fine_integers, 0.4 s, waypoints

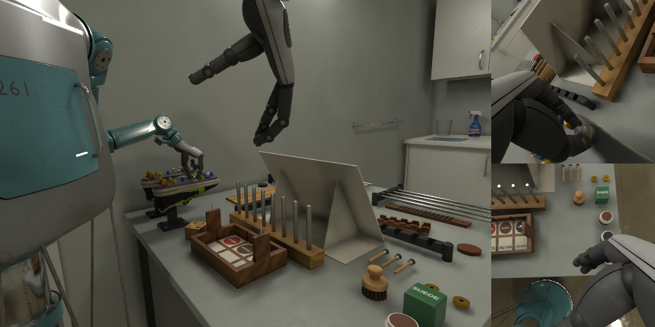R 412 -6 423, -72 23 -65, 69 19 -70, 96, tips 15 -12 123, 21 106 124, 4 106 125. L 146 602 185, -1 0 -100, -97 -24 0, 3, tips 15 -34 124, 16 -60 125, 7 -45 63. Base. Camera 482 -394 416, -13 97 -18, 99 13 -4
41199,-626,42339,-15632,-17210,4421,9600,1503,-1205,12306,2121,10566,12424,404,10634,12532,14632,60165,18479,24712,-19375,-92,321,1539,-3411,12420,1568,-5955,12477,662,-4509,6305,0,0,0

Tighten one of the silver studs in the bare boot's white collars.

41248,-585,42333,-15637,-17214,4429,9600,1500,-1198,12309,2123,10560,12426,403,10630,12534,14926,60211,18457,13127,-28531,-47,0,1702,-5468,11647,1858,-4167,11757,654,-4463,6326,-7,-6,-2
